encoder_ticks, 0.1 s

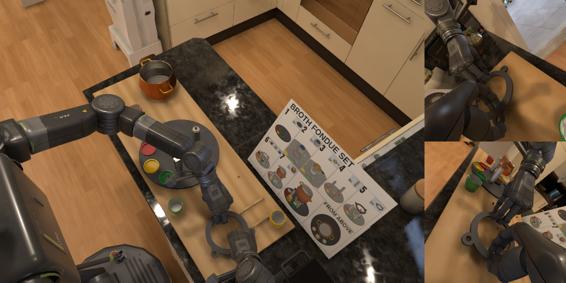R joints 84 63 -106 97 118 -37 -57, 457 -246 41, 8 6 -100, 34 94 8, 12, tips 15 34 124, 23 59 124, 6 63 125, -10 42 56, -22 41 51. L joints 71 9 -84 72 92 -54 -40, 469 -117 43, 7 -3 -100, 7 100 -2, 31, tips 16 -24 124, 24 -71 126, 7 -70 125, -10 -43 56, -22 -42 51. Torso joints 389. Base. Camera 244 -437 1074, 30 45 -84, 84 -55 0
3004,2762,845,3150,3396,1628,1399,12,15,34,124,23,59,124,6,63,125,-10,42,56,-22,41,51,2861,2145,1095,2863,3091,1438,1592,31,16,-24,124,24,-71,126,7,-70,125,-10,-43,56,-22,-42,51,389,0,0,2048

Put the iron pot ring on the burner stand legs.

3011,2764,845,3153,3394,1624,1406,0,17,45,121,22,56,123,6,54,122,-11,43,56,-21,41,51,2867,2147,1092,2867,3097,1437,1594,16,16,-36,121,23,-64,124,6,-64,124,-10,-43,55,-22,-42,51,389,0,0,2048
